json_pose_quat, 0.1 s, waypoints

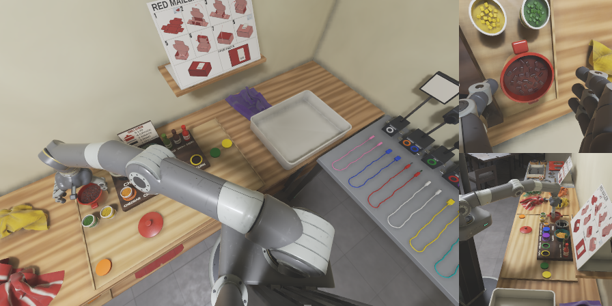R 264 813 119, -11 30 -95, -34 89 32, 127, tips 0 -76 176, 30 74 178, 0 74 178, -30 73 178. Base. Camera 7 160 923, 51 2 -86, 4 -100 0
{"arm": {"position": [0.264, 0.813, 0.119], "rotation": [0.030, 0.178, -0.970, -0.161], "gripper": 0.127, "thumb": [0.000, -0.076, 0.176], "index": [0.030, 0.074, 0.178], "middle": [0.000, 0.074, 0.178], "ring": [-0.030, 0.073, 0.178]}, "base": [0.000, 0.000, 0.000]}

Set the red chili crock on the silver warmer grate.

{"arm": {"position": [0.264, 0.813, 0.116], "rotation": [0.028, 0.166, -0.971, -0.170], "gripper": 0.126, "index": [0.030, 0.073, 0.178], "middle": [0.000, 0.075, 0.178], "ring": [-0.030, 0.074, 0.178]}}
